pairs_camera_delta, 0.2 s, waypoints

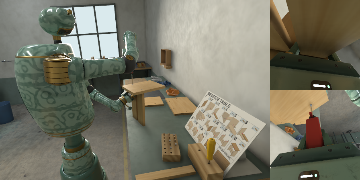R -32 -196 1124, 0 66 75, -99 11 -11, 42. L 12 -7 1172, 74 -63 21, -46 -26 85, 76. Base. Camera 1443, -7 -94 -32

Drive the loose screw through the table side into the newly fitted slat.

R: position x=+2 y=+5 z=+2 rotation rx=+0.0 ry=+1.8 rz=+0.9 grip=-10 | L: position x=+0 y=+0 z=+0 rotation rx=-0.5 ry=-1.3 rz=-0.5 grip=-10 | base forward=+0 left=+0 turn_left=+0.0
